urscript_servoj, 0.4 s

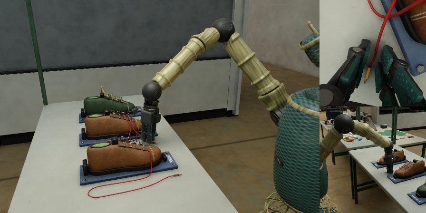R joints 146 19 26 102 -43 -55 69, 755 -176 847, 10 -6 -99, -51 -86 0, 20. Torso joints 366. Camera 767 969 1426, -6 -94 -35, -100 7 -1
servoj([2.5558, 0.3401, 0.4515, 1.7864, -0.7496, -0.9614, 1.2012])
rq_move(210)
set_torso([0.366])

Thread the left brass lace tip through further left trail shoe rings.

servoj([2.5450, 0.3406, 0.4469, 1.7911, -0.7574, -0.9449, 1.1926])
